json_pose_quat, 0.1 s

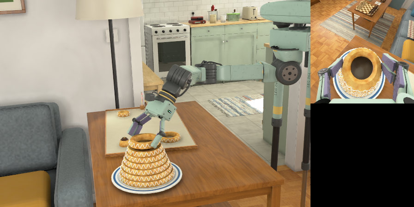R 1001 86 144, 66 7 -75, 19 -98 8, 99. Base. Camera 1523 1100 614, -47 -83 -29, -86 51 -5
{"arm": {"position": [1.001, 0.086, 0.144], "rotation": [0.003, 0.929, 0.103, 0.356], "gripper": 0.099}, "base": [0.000, 0.000, 0.000]}

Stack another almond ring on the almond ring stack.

{"arm": {"position": [1.000, 0.086, 0.141], "rotation": [0.003, 0.929, 0.103, 0.355], "gripper": 0.096}}
